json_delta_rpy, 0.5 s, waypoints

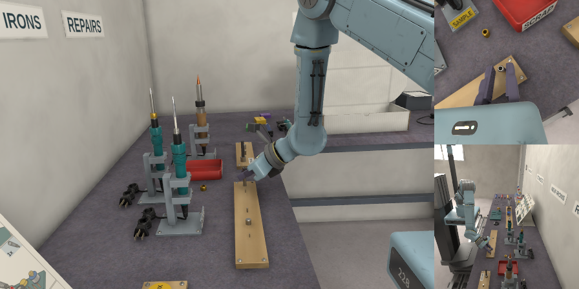R 392 -474 50, 75 -34 -57, -41 -91 1, 20. Base. Camera 411 347 404, 6 -95 -31, -100 -4 -7

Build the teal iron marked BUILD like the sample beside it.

{"arm": {"position": {"x": -0.9, "y": 0.2, "z": -0.5}, "rotation": {"roll": -0.1, "pitch": 0.0, "yaw": 0.7}, "grip": 0.00}, "base": {"forward": 0.0, "left": -0.5, "turn_left": 0.0}}
